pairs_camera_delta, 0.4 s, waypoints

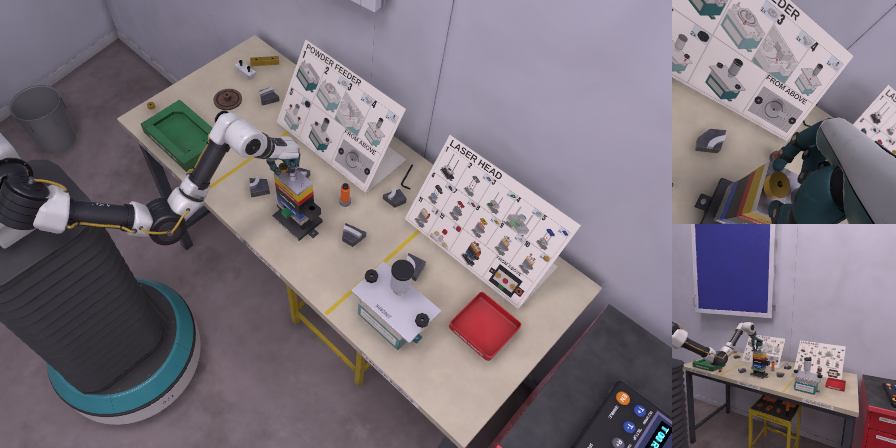R -144 -160 1634, 0 55 84, 80 -50 32, 16, tips 9 24 124, 23 67 126, 6 45 70, -10 42 62, -21 40 56. Base. Camera 1503, 0 -55 -84

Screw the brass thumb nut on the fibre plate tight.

position x=+0 y=+0 z=+0 grip=-16 thumb thumb_x=-1 thumb_y=+17 thumb_z=-1 index index_x=+2 index_y=-17 index_z=-3 middle middle_x=+0 middle_y=+0 middle_z=+0 little little_x=+0 little_y=+0 little_z=+0 | base forward=+0 left=+0 turn_left=+0.0
